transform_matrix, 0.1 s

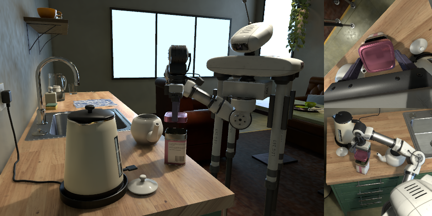R 654 -127 188, 1 -1 -100, 90 45 0, 89. Camera 1408 317 400, -81 -55 -21, -56 83 2
matrix: -0.446 0.895 0.005 0.654 0.895 0.446 -0.007 -0.127 -0.009 0.002 -1.000 0.188; gripper: 0.089

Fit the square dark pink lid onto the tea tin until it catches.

matrix: -0.441 0.897 0.005 0.652 0.897 0.441 -0.007 -0.125 -0.008 0.002 -1.000 0.167; gripper: 0.079
